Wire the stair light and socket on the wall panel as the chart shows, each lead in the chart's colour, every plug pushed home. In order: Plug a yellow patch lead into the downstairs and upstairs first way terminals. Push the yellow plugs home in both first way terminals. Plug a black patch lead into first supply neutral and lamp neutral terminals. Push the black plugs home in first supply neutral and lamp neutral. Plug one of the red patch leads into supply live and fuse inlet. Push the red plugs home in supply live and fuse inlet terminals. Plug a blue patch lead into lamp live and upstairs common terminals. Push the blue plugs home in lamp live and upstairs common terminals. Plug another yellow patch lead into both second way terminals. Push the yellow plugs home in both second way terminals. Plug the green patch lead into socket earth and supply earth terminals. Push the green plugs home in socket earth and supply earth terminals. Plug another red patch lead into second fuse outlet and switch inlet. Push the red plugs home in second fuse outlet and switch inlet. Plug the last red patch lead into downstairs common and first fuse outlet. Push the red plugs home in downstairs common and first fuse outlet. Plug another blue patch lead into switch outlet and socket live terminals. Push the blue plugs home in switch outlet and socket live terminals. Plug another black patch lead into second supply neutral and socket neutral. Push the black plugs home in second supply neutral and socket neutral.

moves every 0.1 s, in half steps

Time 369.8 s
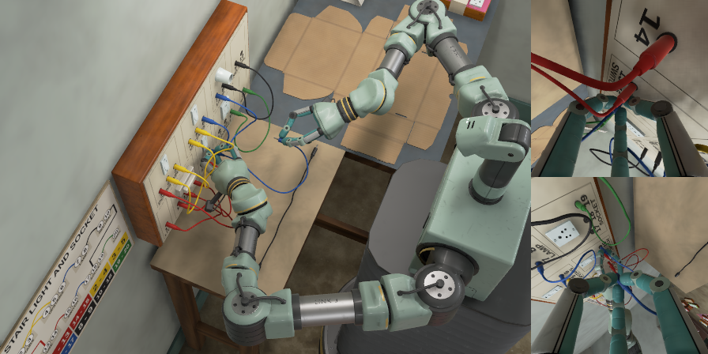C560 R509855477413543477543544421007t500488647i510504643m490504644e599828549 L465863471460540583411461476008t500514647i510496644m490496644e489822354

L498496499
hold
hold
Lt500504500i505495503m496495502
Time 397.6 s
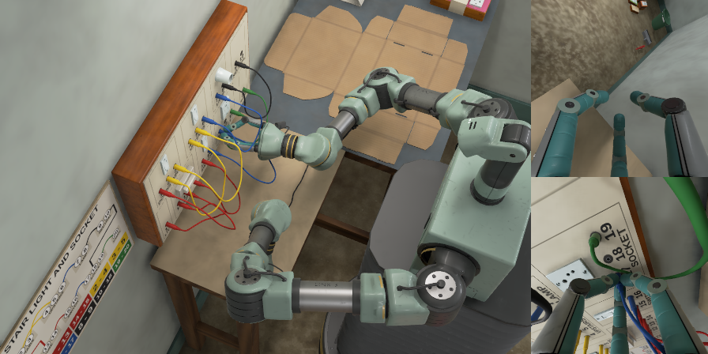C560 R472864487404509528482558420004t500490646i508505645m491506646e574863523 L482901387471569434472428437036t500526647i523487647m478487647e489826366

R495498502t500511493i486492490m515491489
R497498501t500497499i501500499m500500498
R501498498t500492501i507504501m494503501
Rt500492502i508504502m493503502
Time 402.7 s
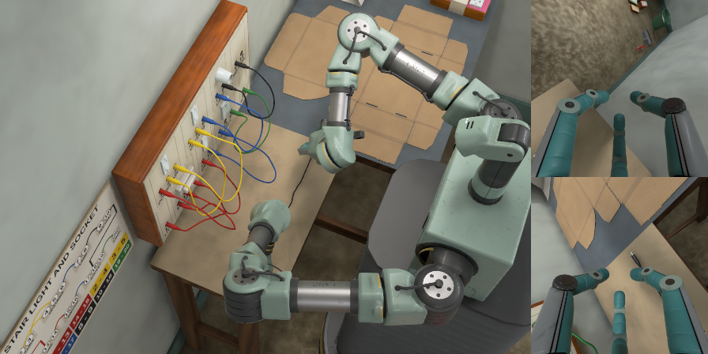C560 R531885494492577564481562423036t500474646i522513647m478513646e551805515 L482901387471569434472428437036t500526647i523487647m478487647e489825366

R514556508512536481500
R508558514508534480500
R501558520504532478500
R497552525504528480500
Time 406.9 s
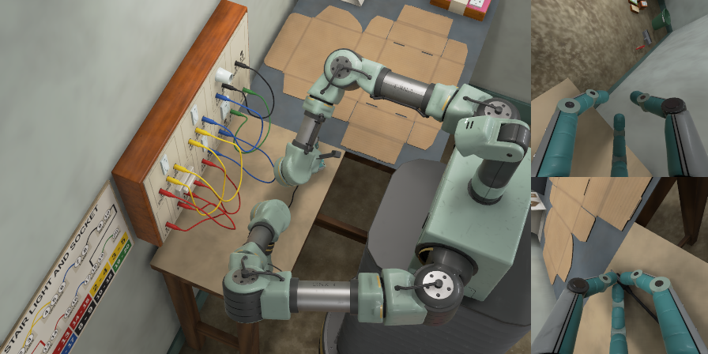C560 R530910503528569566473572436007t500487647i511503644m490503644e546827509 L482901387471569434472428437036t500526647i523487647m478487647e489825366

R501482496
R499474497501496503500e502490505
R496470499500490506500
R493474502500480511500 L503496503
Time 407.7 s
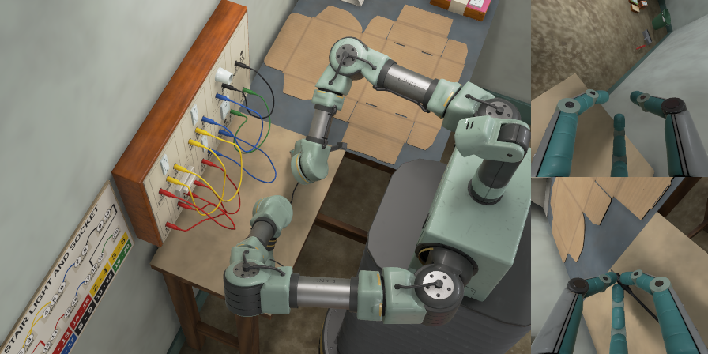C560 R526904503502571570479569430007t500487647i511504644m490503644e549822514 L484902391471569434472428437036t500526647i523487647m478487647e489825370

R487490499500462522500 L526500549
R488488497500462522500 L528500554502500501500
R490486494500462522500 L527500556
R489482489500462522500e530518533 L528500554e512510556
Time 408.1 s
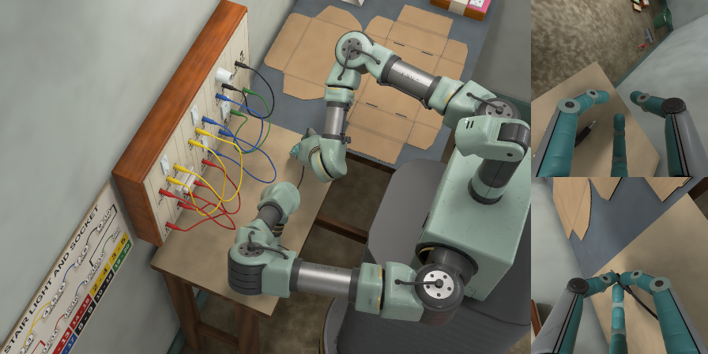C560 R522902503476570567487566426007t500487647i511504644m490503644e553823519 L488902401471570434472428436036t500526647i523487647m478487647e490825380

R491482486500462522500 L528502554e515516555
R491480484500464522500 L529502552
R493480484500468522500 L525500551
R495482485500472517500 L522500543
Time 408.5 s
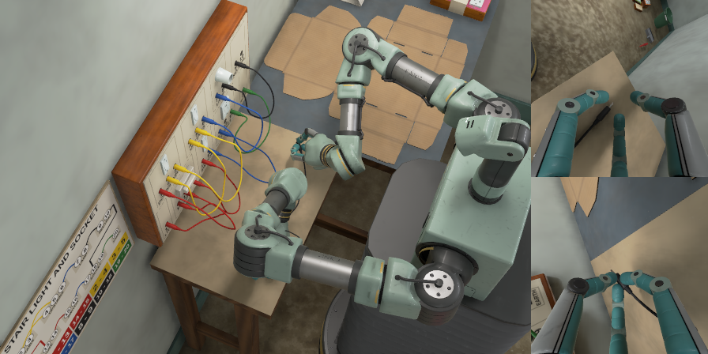C560 R520899500453565559495565424007t500487647i511504644m490503644e558826525 L493903411471569434472428436036t500526647i523487647m478487647e493826390

R497486486502480512500 L517500534
R499490491502488507500 L512500520
L507498509
R501498498 L504498501
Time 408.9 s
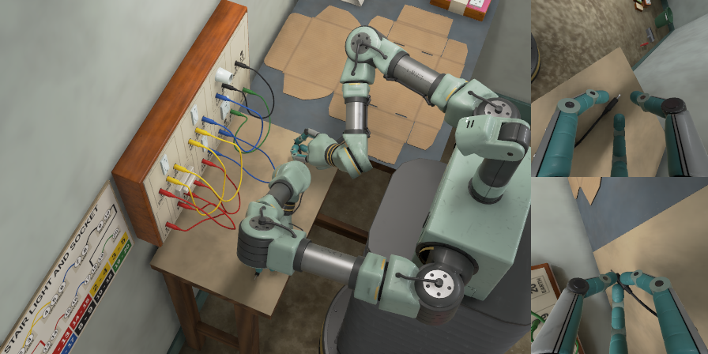C560 R519898499446563556498565424007t500487647i511504644m490503644e560827526 L495903415471569434472428436036t500526647i523487647m478487647e495826395

hold
hold
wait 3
R501496496
R502496494
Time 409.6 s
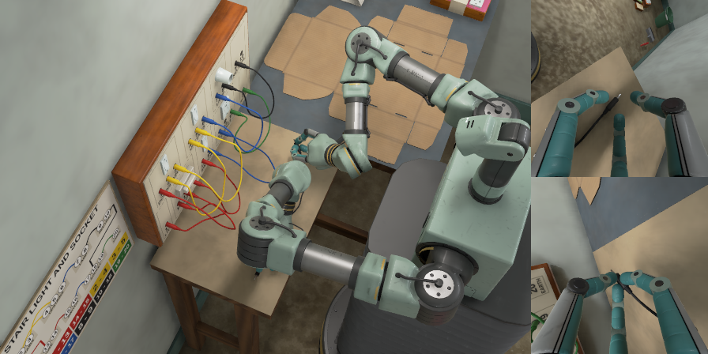C560 R519898499446563556498565424007t500487647i511504644m490503644e560827527 L495903415471570434472428436036t500526647i523487647m478487647e495826395

hold
hold
hold
L499500497t500495500i495503500m504503500
L497504497500498500500t500494500
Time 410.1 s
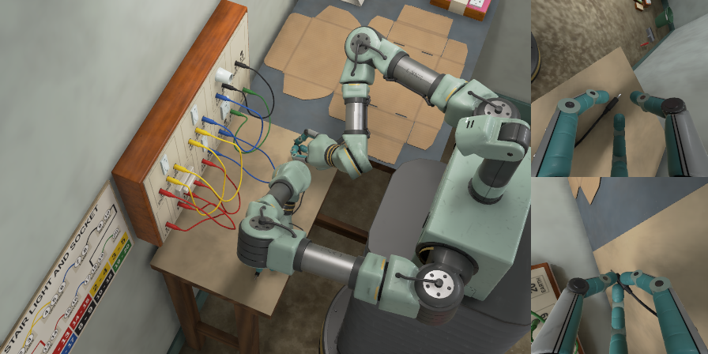C560 R519898499446563556498565424007t500487647i511504644m490503644e560827526 L495903415471570434472428436034t500525647i522488647m478487647e495826395

L494512498t500494500i494503500m505503500
L493516497500496500500t500497499i495502498m504502499
L491518496t500491496i488507494m511506495
L491518496500496500500t500499500i499500500m501501500
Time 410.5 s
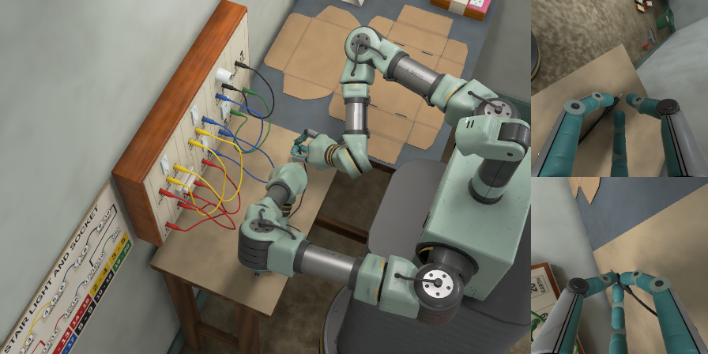C560 R519898499446563556498565424007t500487647i511504644m490503644e560827526 L493906415472569434473428436018t500518646i514492645m485491646e495829395

L494518498
L499518497
L501514498
L501510498i501500500
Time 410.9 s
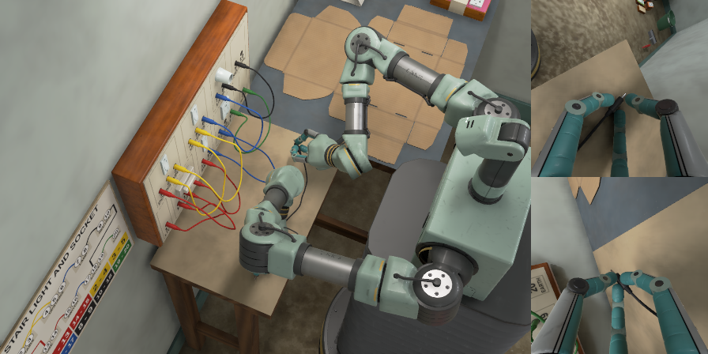C560 R519898499446563556498565424007t500487647i511504644m490503644e560827526 L492909414473569433474428436019t500518647i515492646m484492646e496832395

hold
Li501497501m499497501
Li501496501
Li501495501m499495501
Lm498495502
Lt500495500i492502500m509503499
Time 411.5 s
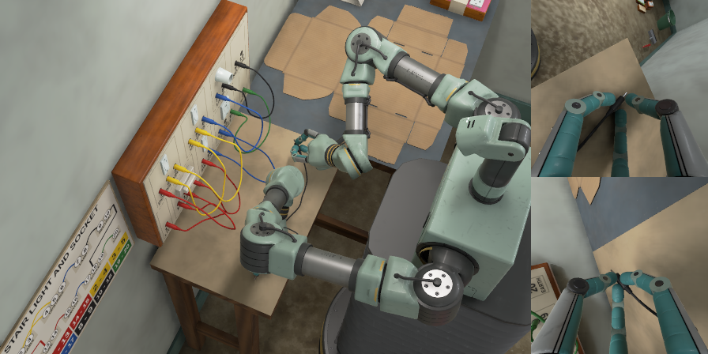C560 R519898499446563556498565424007t500487647i511504644m490503644e560827526 L492910415473570433474428436018t500518647i516494646m485494646e496833395

Li485506493m515507491
Li486505493m514506491
Li491501495m510503494
Li493498497m508498497
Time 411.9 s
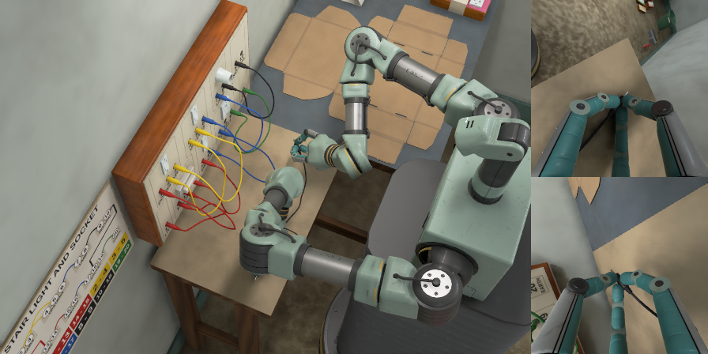C560 R519898499446563556498565424007t500487647i511504644m490503644e560827526 L492910414473570433474428436007t500514647i510498644m491499643e496833395

Li494498498
hold
hold
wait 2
L503488499
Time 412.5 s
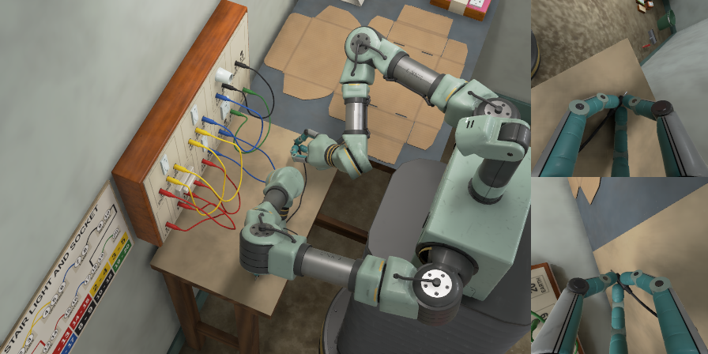C560 R519898499446563556498565424007t500487647i511504644m490503644e560827526 L492910414473569433474428436007t500514647i511497644m491498643e496833395

L503476499
L501458498e494472498
L501446498e492462493
L501444498
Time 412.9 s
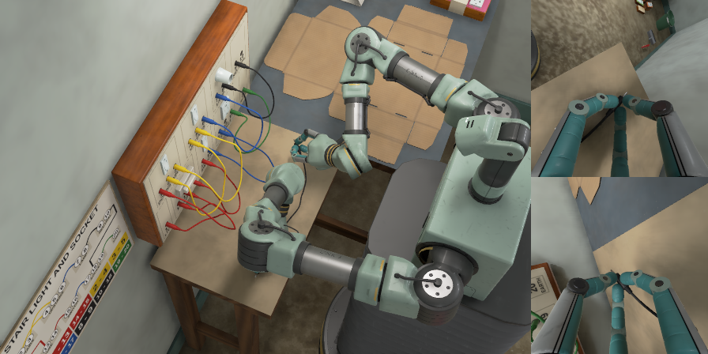C560 R519898499446563556498565424007t500487647i511504644m490503644e560827526 L492904414473570433474428436007t500514647i511496644m491496643e495828394

L501452498
L501468498
hold
L501492498
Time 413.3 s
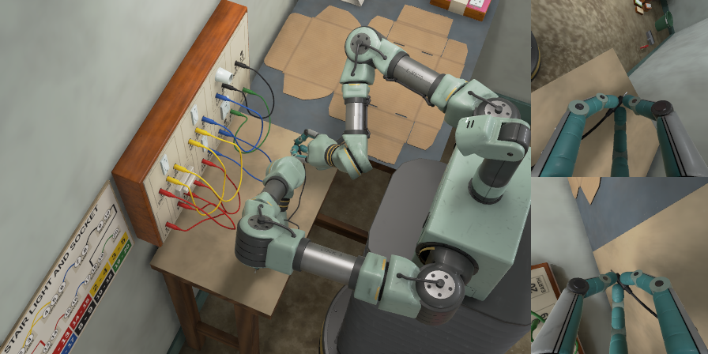C560 R519898499446563556498565424007t500487647i511504644m490503644e560827526 L492898414473570433474428436007t500514647i511496644m491496643e494822394

hold
hold
hold
R508492497497498497500 L510494502504504501500
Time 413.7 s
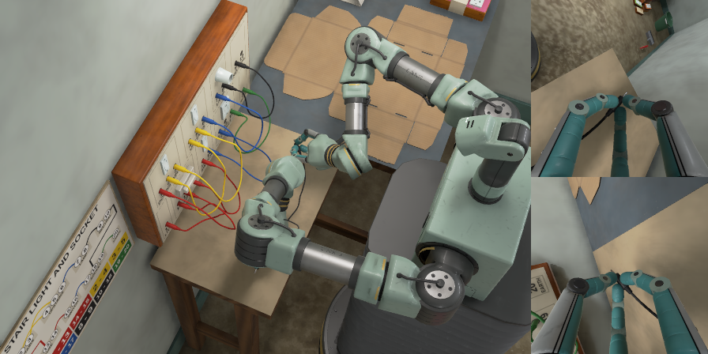C560 R519898499446563556498565424007t500487647i511504644m490503644e560827526 L492898414473570433474428436007t500514647i511496644m491496643e494822394

R512486496494498493500 L517488505507510503500
R520476493490496487500 L531478510513520505500
R525470491485494483500 L538470513517526507500
R529464492483492478500 L547464518520532508500
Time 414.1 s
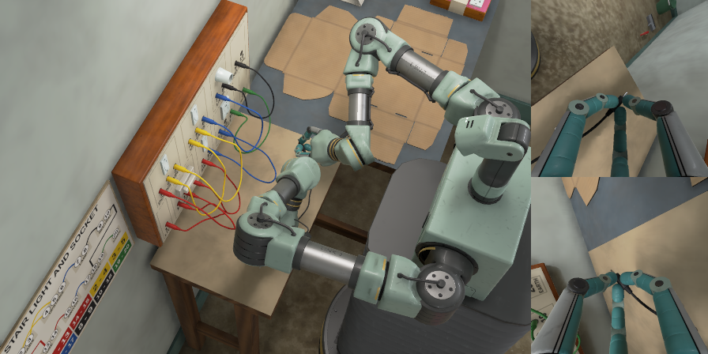C560 R523894498450571549506560420007t500487647i511504644m490503644e563823529 L497894417463574443468433434007t500514647i511496644m491496643e494819394

R529460492481492477500 L548460521523534507500
R526454493481492477500 L547458527524536505500
R524450494479494477500e526468521 L545456528523536501500e498486493
R520444497478494479500e551446533 L541456533522538498500
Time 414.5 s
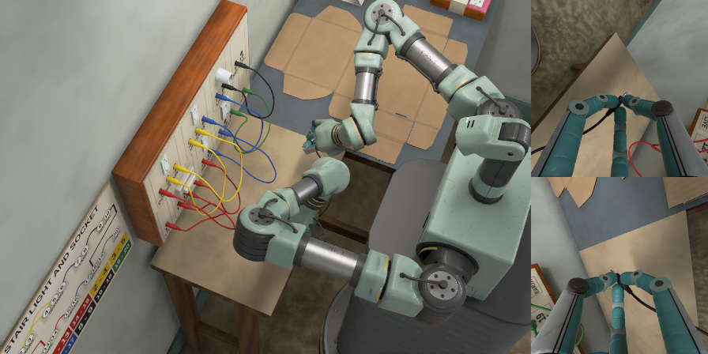C560 R528887496459583538517548414007t500487647i511504644m490503644e570814535 L505887423450579465454441433007t500514647i511496644m491496643e494813394

R518436498478492480500e561448537 L537454536521538495500
R514422501475490486500e569444533 L531454540522536494500
R517416500476490490500 L531454540523536492500
R514408503478492496500 L529454541523536490500
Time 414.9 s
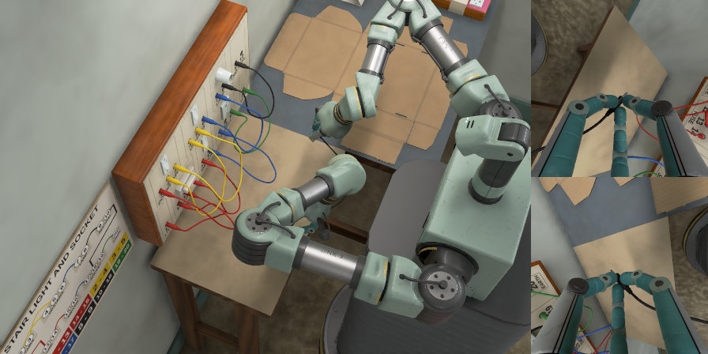C560 R531874497465591523526533409007t500487647i511504644m490503644e582804542 L511879431448585489437453439007t500514647i511496644m491496643e493812391

R512408503478492500500 L529454541525536491500
R509406504481492503500 L526454543526534489500
R507406505484492509500 L524454544526534489500
R506406507486492514500 L523456546528534489500e493560467
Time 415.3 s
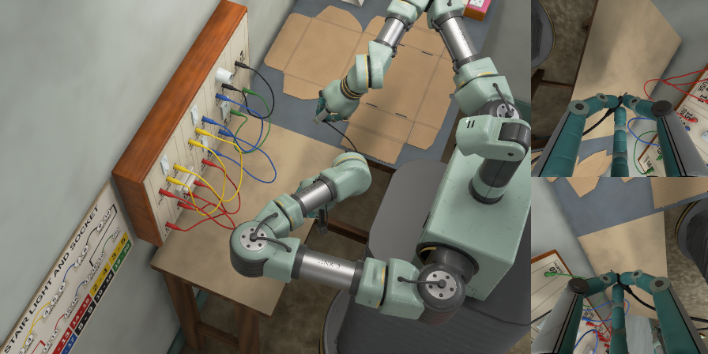C560 R532857497461592510530523407007t500487647i511504644m490503644e595796546 L515871440454588513421467448007t500514647i511496644m491496643e491816386

R504406506486492518500 L520456547530532490500
R504408506489492522500 L518458548530532490500
R504408506490492524500 L515458549532530491500
R502412507492490525500 L513462548533530492500
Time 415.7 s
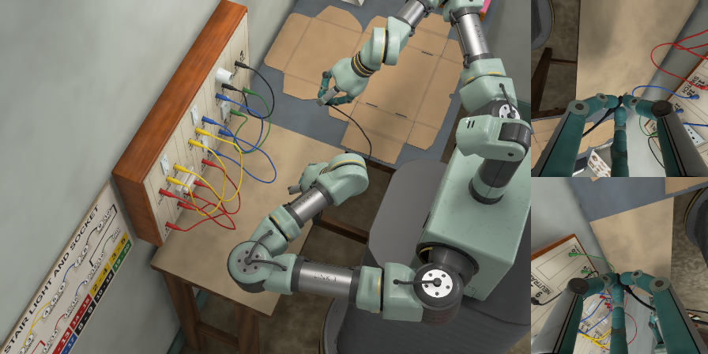C560 R532840499449586501532521407007t500487647i511504644m490503644e608794549 L519864450465586538410481460007t500514647i511496644m491496643e491827381

R496414509492490527500 L511464549535528494500e517606483
R492418510493490528500 L506466550535528499500e527614491
R489420513495490530500 L501470552535526505500
R481424516496490531500 L491474555535522509500
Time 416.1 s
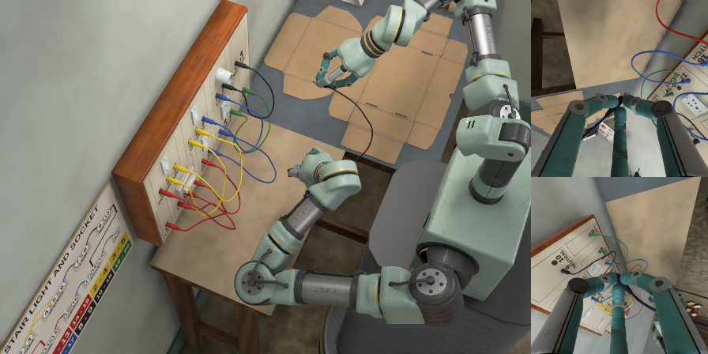C560 R530825501434575494534523409007t500487647i511504644m490503644e618795551 L520858461474575560404488473007t500514647i511496644m491496643e495846379

R473432519496490531500 L479476558533520515500
R463444522497490529500 L463480563528514522500
R453458527497490529500 L442484565524510527500
R443474529497488529500 L424492567521506530500
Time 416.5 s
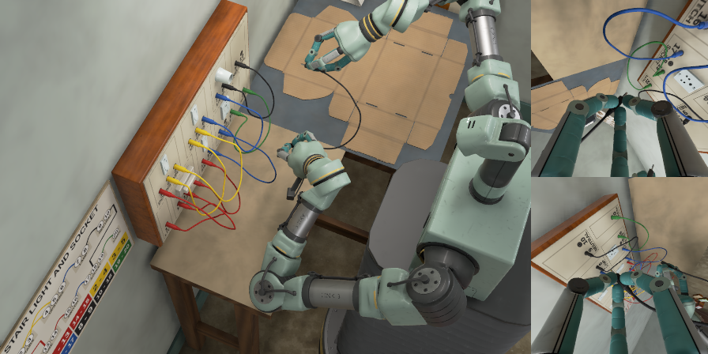C560 R522816506423562488536527411007t500487647i511504644m490503644e622799552 L512855473471561574404480479007t500514647i511496644m491496643e502861382

R436488531496488531500 L412496566518502531500e533548509
R431500533498488532500 L410498559514500529500e525532508
R431508533499488530500 L415500553512500529500
R429516532498486527500 L422500547512500524500
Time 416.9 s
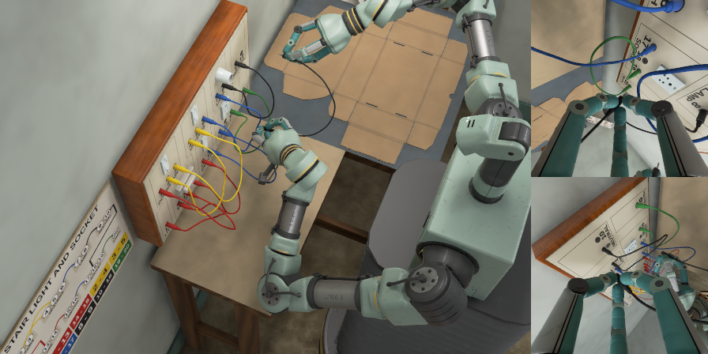C560 R509816512414547480537532413007t500487647i511504644m490503644e621806553 L495854485462548579409465477007t500514647i511496644m491496643e507868383

R430520531497486525500 L429502543510500519500
R431522529496488520500 L438502538508500514500
R437520529499492514500 L446504535505500510500
R446516522499494508500 L459508527
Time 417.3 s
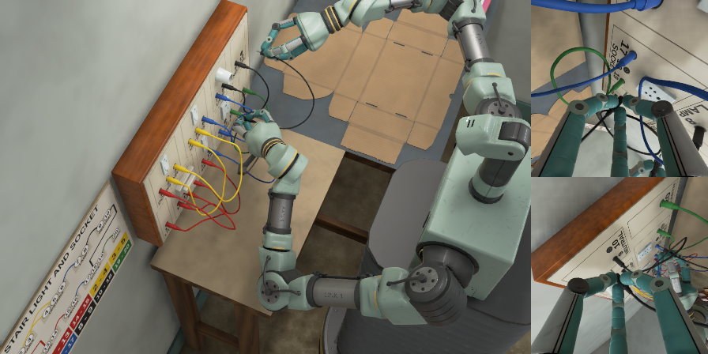C560 R497820518411537473540535415007t500487647i511504644m490503644e616813553 L483856492458542580412459476007t500514647i511496644m491496643e507867384

R459510516 L471512519
R474504507 L484514509
R483498504 L493514502
L501510498
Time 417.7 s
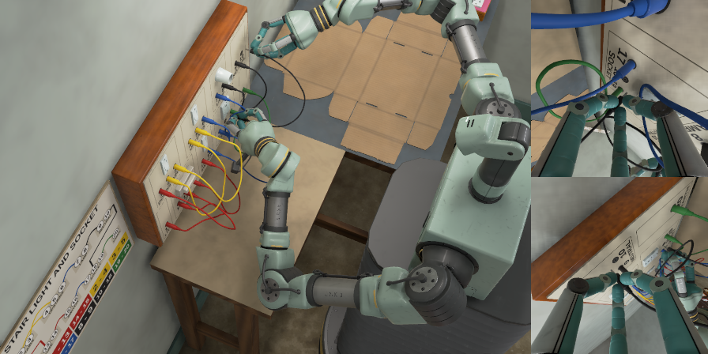C560 R491821520411536472540535416007t500487647i511504644m490503644e611814552 L480859494458542581412458476007t500514647i511496644m491496643e507867385

R496496499 L501506496
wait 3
R501498496
hold
L501496496
